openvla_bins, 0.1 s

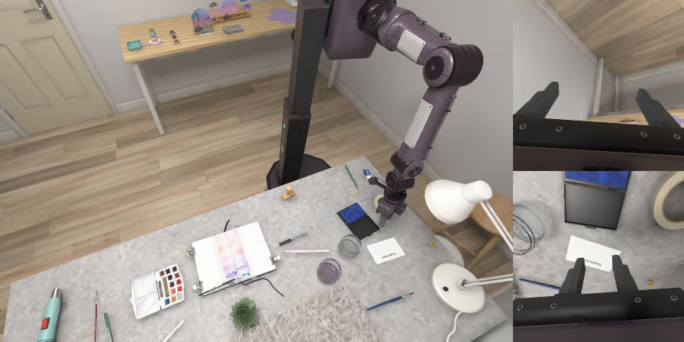R 486 185 989, 10 74 66, 76 -49 44, 38. L 583 -803 1621, 19 7 98, -96 -18 20, 110. Base. Camera 1776, -1 -61 -79

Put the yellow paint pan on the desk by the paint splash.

143 120 135 122 139 135 88 128 128 128 128 128 128 255 128 128 128
